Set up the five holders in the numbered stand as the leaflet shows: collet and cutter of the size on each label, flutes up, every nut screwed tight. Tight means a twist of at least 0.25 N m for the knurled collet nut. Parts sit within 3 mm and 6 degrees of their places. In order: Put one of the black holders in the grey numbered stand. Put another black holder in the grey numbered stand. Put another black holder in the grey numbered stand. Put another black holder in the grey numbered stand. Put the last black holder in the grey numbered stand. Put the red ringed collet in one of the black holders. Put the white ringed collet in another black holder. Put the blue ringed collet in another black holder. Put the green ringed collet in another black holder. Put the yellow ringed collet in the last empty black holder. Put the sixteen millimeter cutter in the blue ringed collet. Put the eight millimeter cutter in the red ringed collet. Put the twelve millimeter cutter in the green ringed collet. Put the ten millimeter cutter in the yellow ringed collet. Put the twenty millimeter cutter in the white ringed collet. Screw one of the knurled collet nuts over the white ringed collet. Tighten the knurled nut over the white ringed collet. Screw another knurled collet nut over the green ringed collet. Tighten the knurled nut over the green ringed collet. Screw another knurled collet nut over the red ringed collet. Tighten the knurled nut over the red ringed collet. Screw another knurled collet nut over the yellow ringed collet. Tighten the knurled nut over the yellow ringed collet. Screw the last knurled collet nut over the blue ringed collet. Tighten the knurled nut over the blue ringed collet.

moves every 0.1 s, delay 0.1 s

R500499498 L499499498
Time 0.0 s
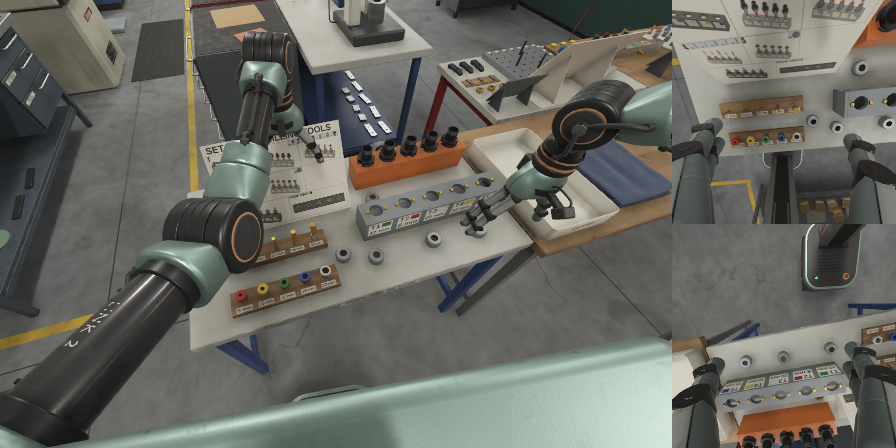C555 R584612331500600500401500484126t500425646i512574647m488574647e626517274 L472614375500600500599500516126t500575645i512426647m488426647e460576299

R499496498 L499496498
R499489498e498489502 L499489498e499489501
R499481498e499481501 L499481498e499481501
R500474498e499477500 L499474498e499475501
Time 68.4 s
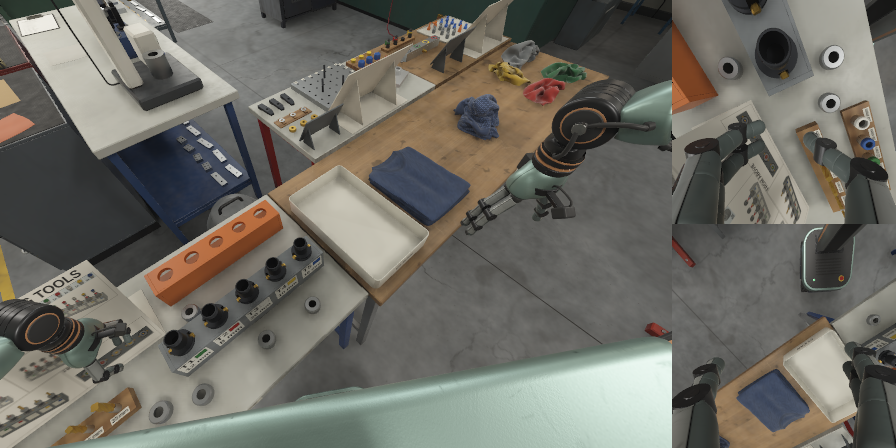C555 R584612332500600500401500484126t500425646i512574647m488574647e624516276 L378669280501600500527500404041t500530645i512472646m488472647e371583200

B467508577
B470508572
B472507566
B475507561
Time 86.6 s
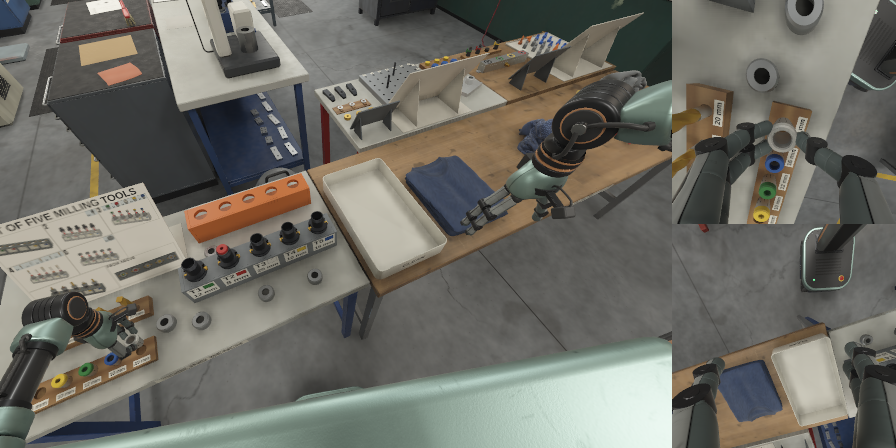C555 R584612332500600500401500484126t500425646i512574647m488574647e626516275 L368692295500600500558500419023t500520645i512480646m488480646e392613222

L543483530t500486495i500512496
L544483530t500488495i500511496m500510497
L544483531t500489496i500510497m500509497
L544483531m500508497
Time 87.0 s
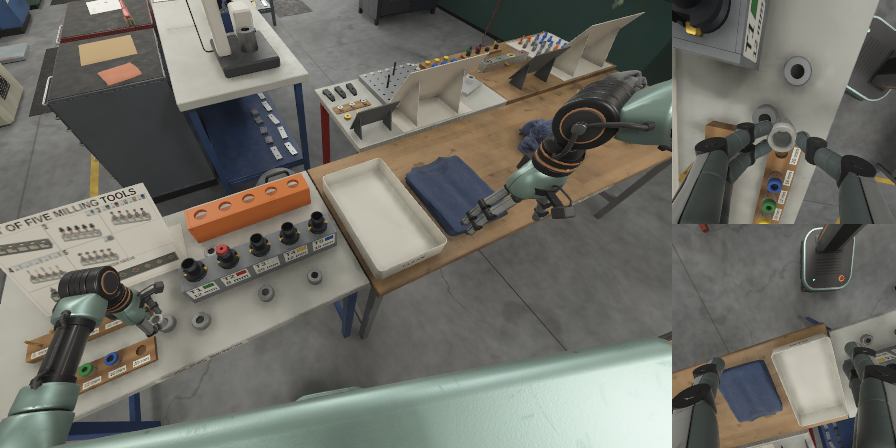C555 R584612332500600500401500484126t500425646i512574647m488574647e626516275 L383686305500600500558500419023t500520645i512480646m488480646e400618228

L543483530t500489496i500509497
L544483531
L542483531
L541483531
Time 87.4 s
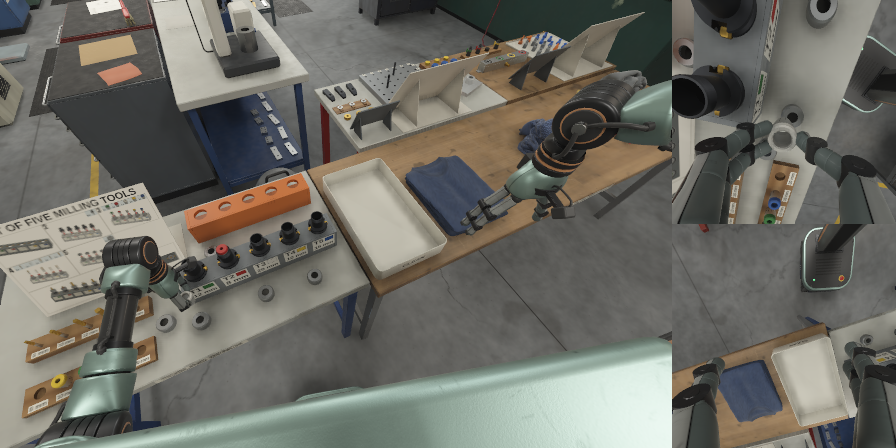C555 R584612332500600500401500484126t500425646i512574647m488574647e626516275 L401679319500600500558500419023t500520645i512480646m488480646e415624240

L541483533
L540483535
L537483537i500510497
L535483539
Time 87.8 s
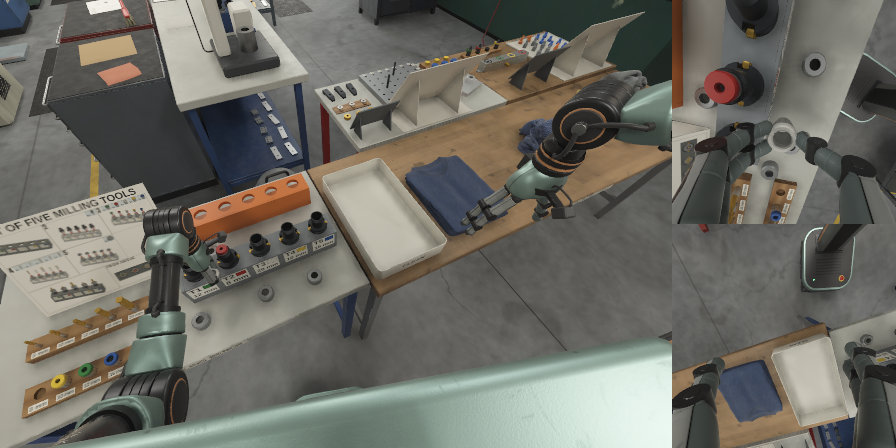C555 R584612332500600500401500484126t500425646i512574647m488574647e626516274 L420672335500600500558500419023t500520645i512480646m488480646e434622259

L531484539
L528484538
L523486533
L519488528501500500500
